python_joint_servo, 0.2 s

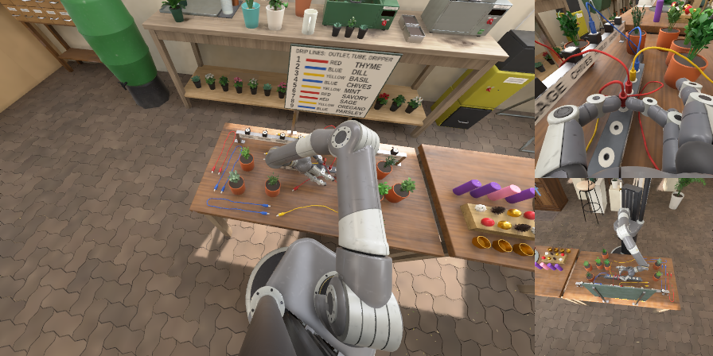R joints -26 72 34 90 124 -119 111, 586 253 69, 61 -69 -39, -76 -64 -7, 6, tips 0 -17 158, 30 94 177, 0 13 161, -30 94 176. Torso joints 746. Base. Head 35 61. Camera -7 194 857, 40 28 -87, 57 -82 0
arm.servo_j([-0.458, 1.263, 0.587, 1.570, 2.162, -2.080, 1.945])
arm.gripper.move(0.006)
arm.move_thumb(0.000, -0.017, 0.158)
arm.move_index(0.030, 0.094, 0.177)
arm.move_middle(0.000, 0.013, 0.161)
arm.move_ring(-0.030, 0.094, 0.176)
torso.move(0.746)
base.move(0.000, 0.000, 0.000)
head.move(0.612, 1.061)

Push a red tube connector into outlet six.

arm.servo_j([-0.458, 1.281, 0.588, 1.557, 2.152, -2.082, 1.947])
arm.gripper.move(0.000)
arm.move_thumb(0.000, -0.008, 0.153)
arm.move_middle(0.000, -0.002, 0.153)
arm.move_ring(-0.030, 0.093, 0.177)
